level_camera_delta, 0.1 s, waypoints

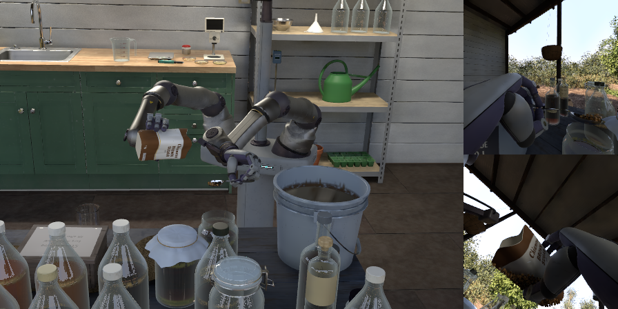R -200 534 1520, 6 11 -99, 15 -98 -10, 78, tips 18 1 137, 27 97 139, 5 93 138, -16 96 134. L 52 631 1434, 3 59 -81, -76 54 37, 0, tips 18 -41 112, 24 -58 113, 6 -37 102, -11 -28 77. Camera 856, 1 35 94, 100 -3 0

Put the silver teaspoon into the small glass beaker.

R500500500501500500484t499517500i500496500m500492499r500499500 L506509474501502498500t500500499i500502499m500499503r500500501
